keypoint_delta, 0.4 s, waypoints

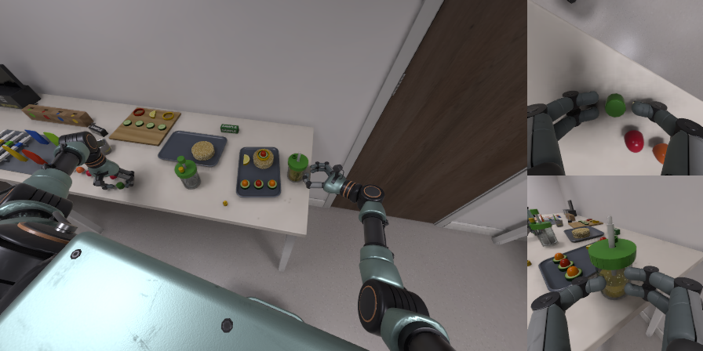R 170 609 480, -70 24 67, 69 0 72, 22, tips 0 -20 129, 12 19 130, -12 19 130. L -574 680 457, 0 100 -1, -97 0 -25, 40, tips 0 29 129, 12 -28 130, -12 -28 130. Base. Head 20 53. Camera 684, 0 80 60, 100 0 0

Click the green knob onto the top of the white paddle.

R500500500503500503497500497t500500500i500500500m500500500 L500500500511500503489500497t500495500i500506500m500506500 B500500500 E500500
